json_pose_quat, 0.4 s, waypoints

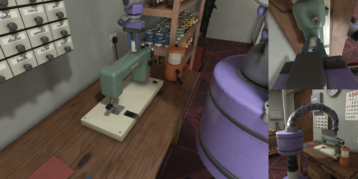R 638 -64 281, 0 0 -100, -94 -35 0, 27. Camera -16 503 596, 63 -54 -56, -66 -75 -1
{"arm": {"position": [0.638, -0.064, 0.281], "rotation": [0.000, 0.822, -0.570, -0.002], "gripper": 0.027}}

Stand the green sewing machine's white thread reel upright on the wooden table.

{"arm": {"position": [0.639, -0.063, 0.342], "gripper": 0.022}}
